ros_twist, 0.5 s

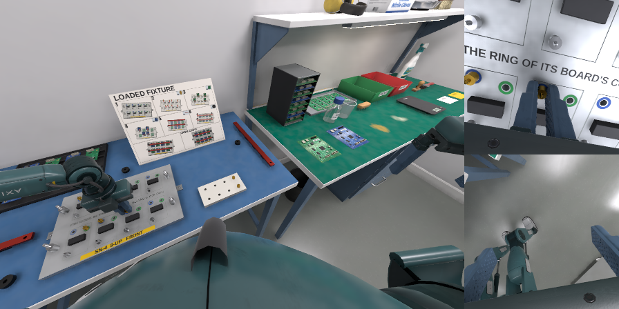R 266 -446 269, 0 0 -100, -39 -92 1, 110. L 375 326 29, 0 0 -100, 34 -94 0, 11. Base. Camera 109 -8 532, 70 -7 -72, -10 -99 0

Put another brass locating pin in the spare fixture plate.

right_twist: {linear: {x: 0.000, y: 0.000, z: 0.000}, angular: {x: 0.00, y: 0.00, z: 0.00}}
right_gripper: {position: 0.110}
left_twist: {linear: {x: 0.000, y: 0.000, z: 0.003}, angular: {x: 0.00, y: 0.00, z: 0.00}}
left_gripper: {position: 0.022}
cmd_vel: {linear: {x: 0.000, y: 0.000}, angular: {z: 0.000}}
